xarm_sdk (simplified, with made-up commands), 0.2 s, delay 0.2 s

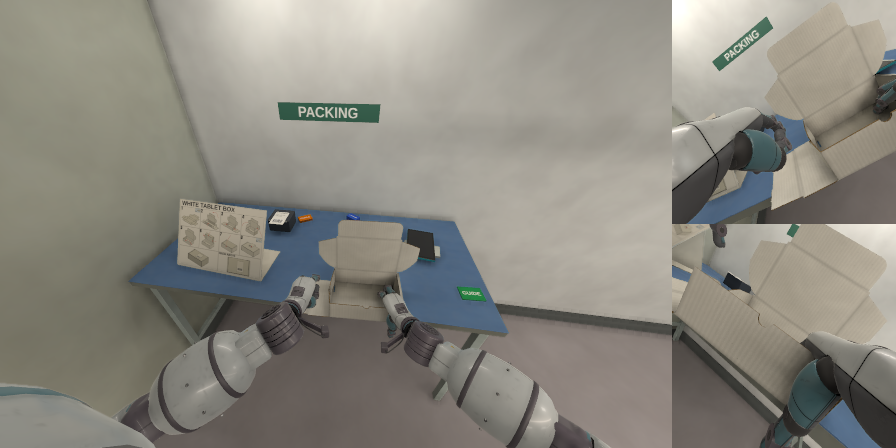R 656 -15 791, 37 15 -92, 84 37 40, 119, tips 21 -14 151, 30 130 153, 5 131 155. L 548 242 907, 36 8 -93, -91 -20 -37, 0, tips 44 -96 117, 40 -136 150, 8 -50 80. Base. Head 17 36. Camera 130 25 1550, 78 23 -58, 29 -96 0
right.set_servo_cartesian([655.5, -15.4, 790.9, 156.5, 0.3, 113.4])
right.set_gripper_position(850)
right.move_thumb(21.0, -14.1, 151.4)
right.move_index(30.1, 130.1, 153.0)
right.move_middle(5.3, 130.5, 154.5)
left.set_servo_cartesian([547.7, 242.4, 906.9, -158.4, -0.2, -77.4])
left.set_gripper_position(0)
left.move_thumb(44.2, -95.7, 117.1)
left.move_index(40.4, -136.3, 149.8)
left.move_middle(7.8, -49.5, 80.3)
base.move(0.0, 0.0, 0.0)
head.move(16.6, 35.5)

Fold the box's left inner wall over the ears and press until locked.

right.set_servo_cartesian([653.6, -17.2, 777.9, 159.9, -0.1, 113.2])
right.set_gripper_position(780)
right.move_thumb(21.1, -14.2, 151.4)
right.move_index(30.1, 130.2, 153.0)
right.move_middle(6.6, 110.1, 157.2)
left.set_servo_cartesian([548.4, 246.9, 905.4, -156.1, -0.4, -75.2])
left.move_thumb(44.2, -96.3, 117.2)
left.move_index(40.2, -136.3, 149.4)
left.move_middle(7.8, -49.6, 80.3)
